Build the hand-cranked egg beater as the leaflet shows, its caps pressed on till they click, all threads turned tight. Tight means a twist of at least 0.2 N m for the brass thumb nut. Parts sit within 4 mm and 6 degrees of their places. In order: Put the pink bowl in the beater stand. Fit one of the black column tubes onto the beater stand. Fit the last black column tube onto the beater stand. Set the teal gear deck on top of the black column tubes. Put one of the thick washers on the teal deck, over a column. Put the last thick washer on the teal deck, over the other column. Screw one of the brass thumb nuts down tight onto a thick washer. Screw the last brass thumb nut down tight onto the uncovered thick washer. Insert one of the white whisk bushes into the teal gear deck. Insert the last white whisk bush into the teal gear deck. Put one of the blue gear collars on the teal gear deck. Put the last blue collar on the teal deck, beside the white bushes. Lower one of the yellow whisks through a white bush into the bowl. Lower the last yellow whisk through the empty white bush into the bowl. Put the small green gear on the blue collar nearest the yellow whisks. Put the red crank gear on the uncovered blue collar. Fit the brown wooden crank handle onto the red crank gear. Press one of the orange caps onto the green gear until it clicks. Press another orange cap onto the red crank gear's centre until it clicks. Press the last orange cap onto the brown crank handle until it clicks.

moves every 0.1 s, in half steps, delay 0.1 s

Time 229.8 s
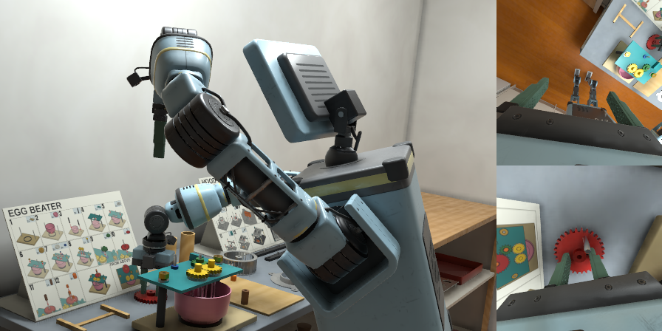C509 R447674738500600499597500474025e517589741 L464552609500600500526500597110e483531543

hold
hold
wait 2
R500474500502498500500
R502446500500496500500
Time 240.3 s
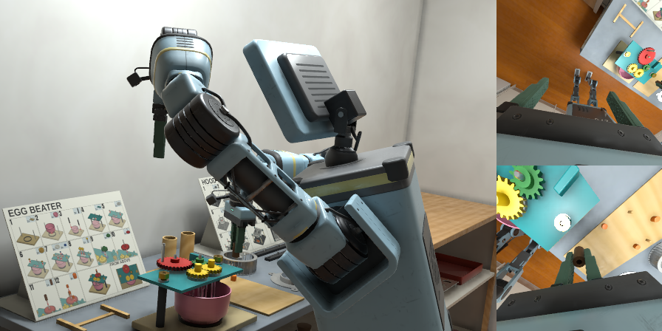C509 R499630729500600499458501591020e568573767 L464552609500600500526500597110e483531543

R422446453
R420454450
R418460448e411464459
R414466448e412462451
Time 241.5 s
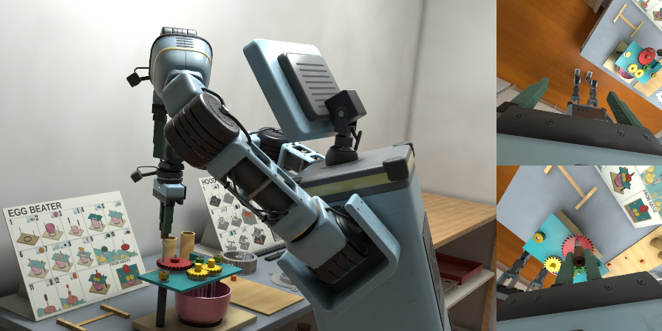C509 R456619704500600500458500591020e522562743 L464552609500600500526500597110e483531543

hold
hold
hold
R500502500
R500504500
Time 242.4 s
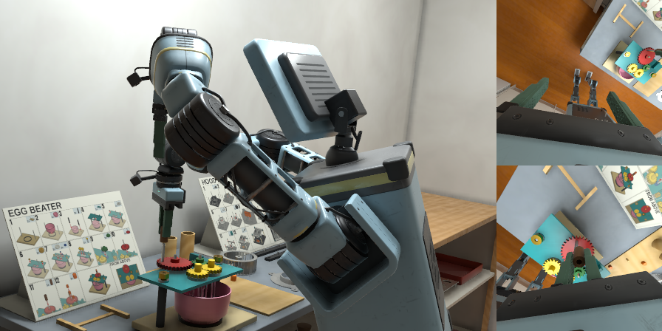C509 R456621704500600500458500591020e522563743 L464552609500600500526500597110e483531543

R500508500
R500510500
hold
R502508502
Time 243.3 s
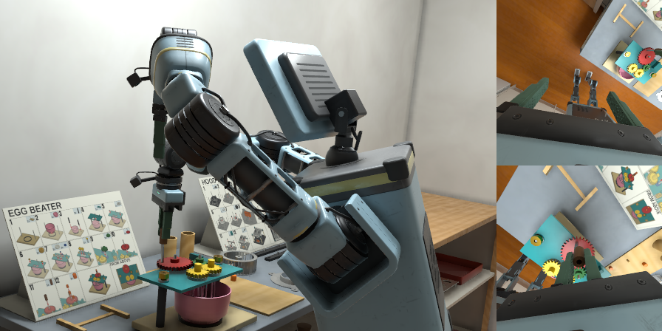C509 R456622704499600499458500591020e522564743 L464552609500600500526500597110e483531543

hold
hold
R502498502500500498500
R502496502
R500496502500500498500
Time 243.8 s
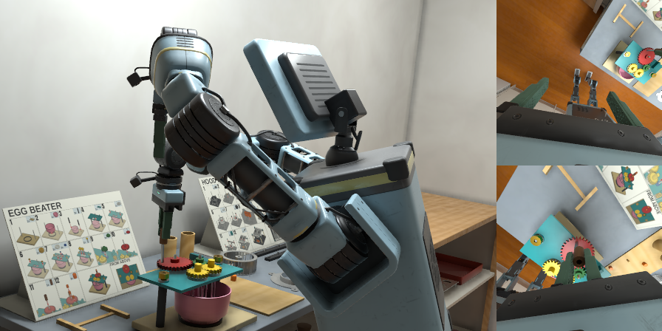C509 R456621704500600500458501591020e522564743 L464552609500600500526500597110e483531543

hold
hold
hold
hold
R500500498502502502500
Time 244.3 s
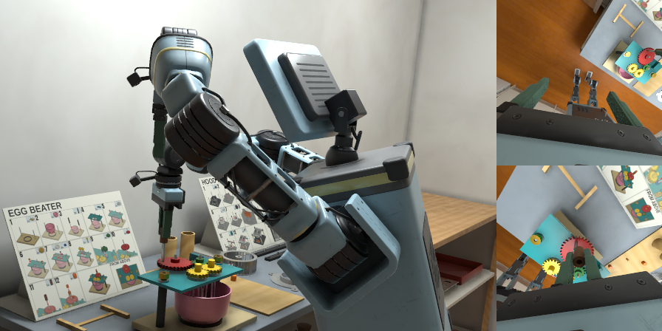C509 R456621704501600500458501591020e522564743 L464552609500600500526500597110e483531543

R500502498
R500506500500500500500
R500508500
R500508500
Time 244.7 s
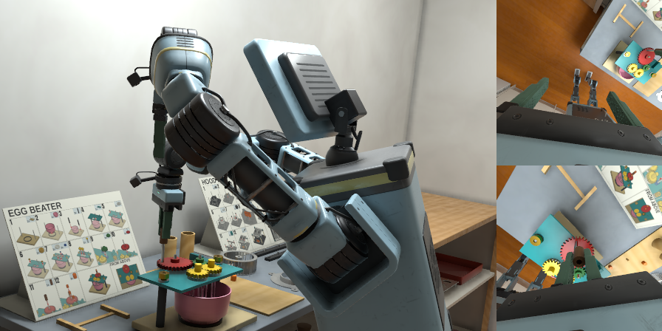C509 R456622704500600500458500591020e522564743 L464552609500600500526500597110e483531543

R502508500
hold
R500500500500500500500
hold
hold
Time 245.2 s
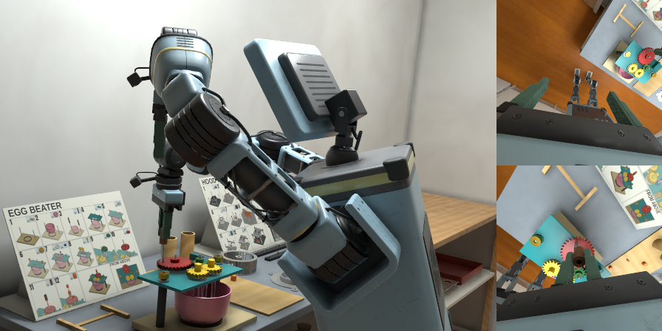C509 R456622704500600500458500591020e522564743 L464552609500600500526500597110e483531543

hold
hold
hold
R502500502
R502498502500500498500
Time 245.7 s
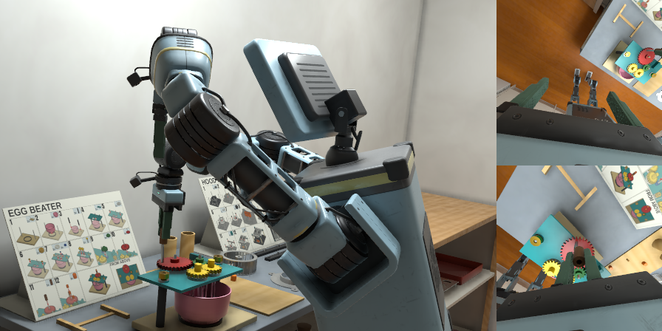C509 R456622704500600500458500591020e522564743 L464552609500600500526500597110e483531543

R502496500
R500496500500498498500
hold
hold
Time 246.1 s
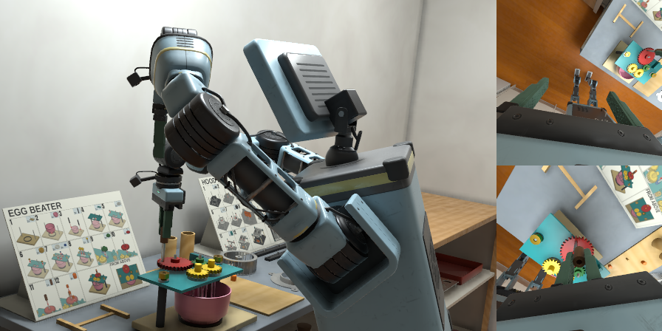C509 R456621704501600500458500591020e522564743 L464552609500600500526500597110e483531543

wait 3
R500502500
R500506500
R500508500
R500510500
R502510500
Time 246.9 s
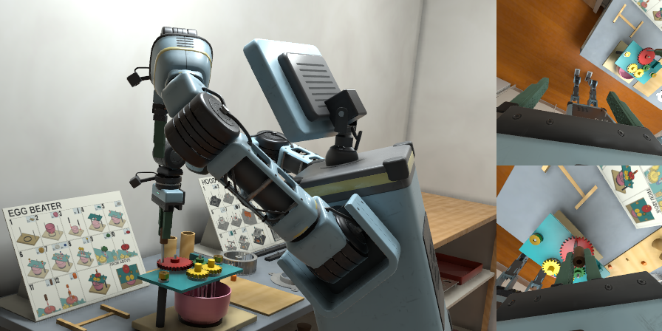C509 R456622704501600500458500591020e522564743 L464552609500600500526500597110e483531543

R500500500500500500500
hold
hold
hold
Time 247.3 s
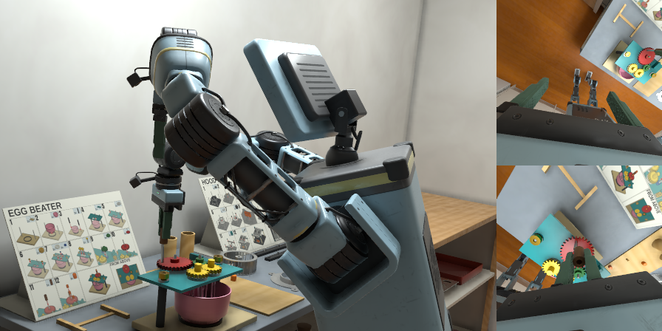C509 R456622704501600500458500591020e522564743 L464552609500600500526500597110e483531543

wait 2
R502500500
R502498500
R500496500500502502500
hold
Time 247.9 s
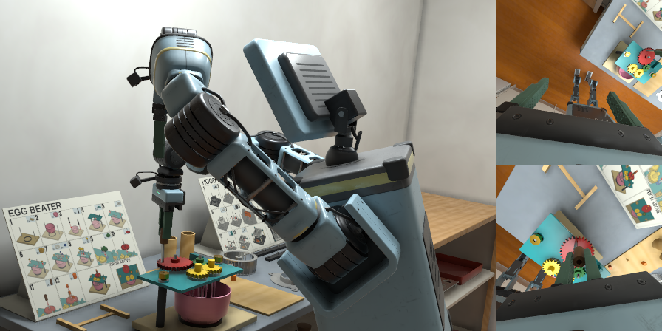C509 R456621704500600500458500591020e522564743 L464552609500600500526500597110e483531543

R500498500500500500500
R500498500
hold
hold
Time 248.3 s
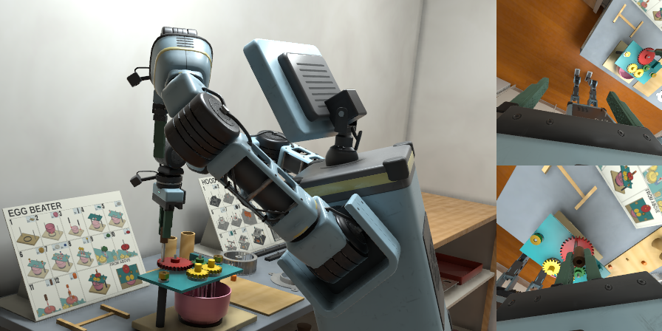C509 R456621704500600500458500591020e522564743 L464552609500600500526500597110e483531543

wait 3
R498504500
R498508500
R500510500
R500510500
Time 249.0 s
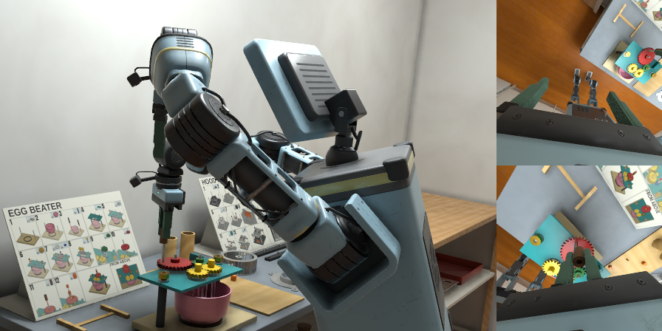C509 R456622704500600500458500591020e522564743 L464552609500600500526500597110e483531543

R502510500
R500500500500500500500
hold
hold
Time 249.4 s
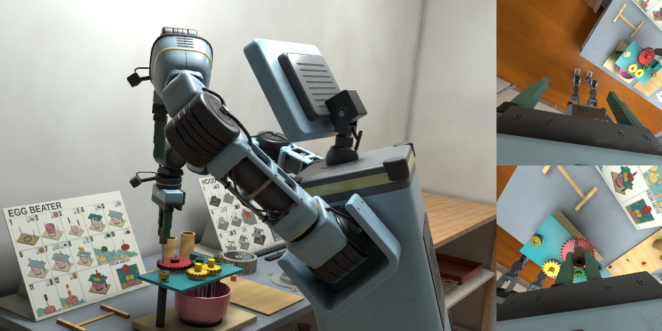C509 R456622704500600500458500591020e522565743 L464552609500600500526500597110e483531543

hold
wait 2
R502496500
R502492500
R503492494500500498500
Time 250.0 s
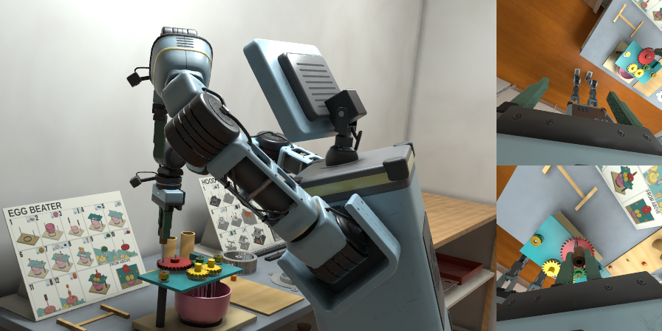C509 R456621704500600500458500591020e522564743 L464552609500600500526500597110e483531543

R503498490
R501500492
hold
hold
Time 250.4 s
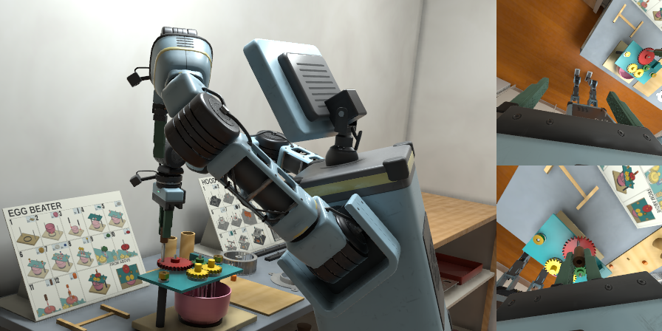C509 R457621702501600500458500591020e521564743 L464552609500600500526500597110e483531543

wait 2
R500500498
R500502498
R500506498
R500508500
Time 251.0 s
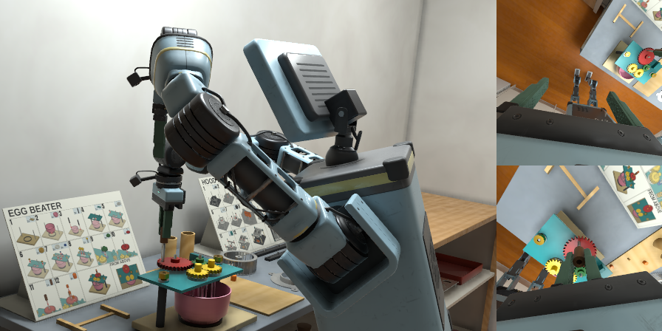C509 R457621702501600500458500591020e521564743 L464552609500600500526500597110e483531543

R500508500
R500508500
R500508500
R500506500
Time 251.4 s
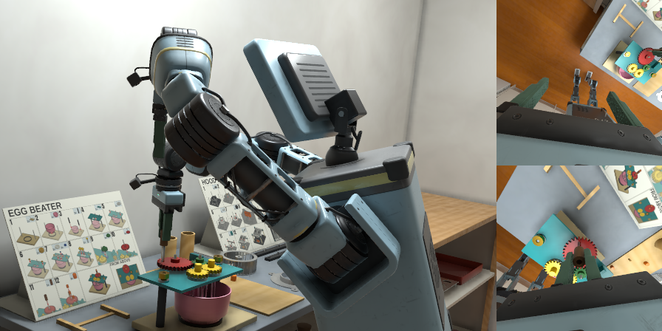C509 R457623702501600500458500591020e521565743 L464552609500600500526500597110e483531543

hold
hold
hold
R500524500
R500546500
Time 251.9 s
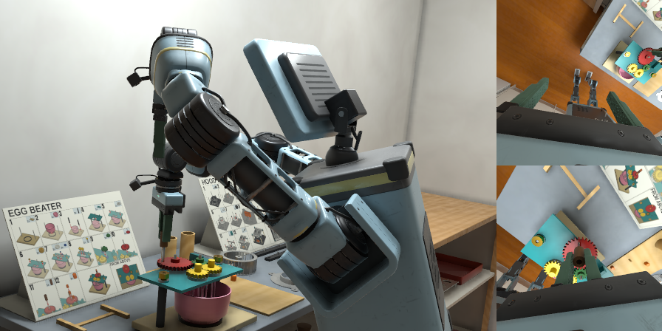C509 R457624702501600500458500591020e521566743 L464552609500600500526500597110e483531543

R500550502
R500538502
R500526500
R500512498
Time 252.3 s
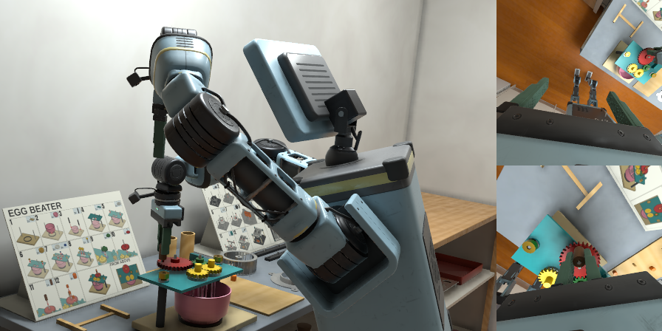C509 R457634702501600500458500591020e520571743 L464552609500600500526500597110e483531543

R500504500
hold
hold
R500502500500500500510
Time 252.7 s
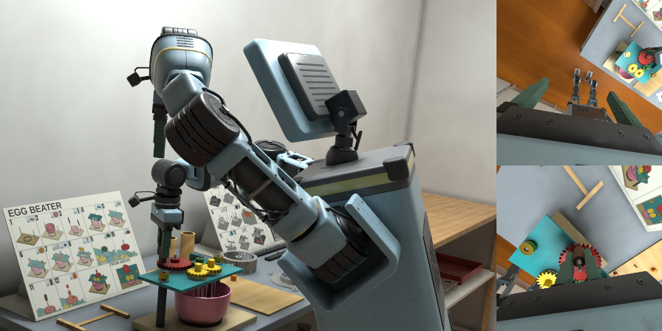C509 R457634702501600500458500591020e520571743 L464552609500600500526500597110e483531543

R500502500500500500508e500490498
Re500490498
hold
hold
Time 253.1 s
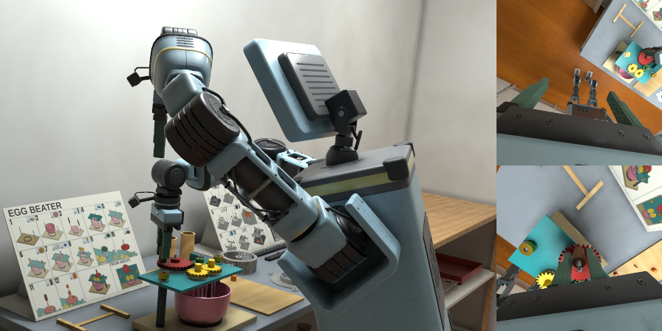C509 R457634702501600500458500591028e520570743 L464552609500600500526500597110e483531543

R500484500
R500460500
R503438506
R512430516500502500500
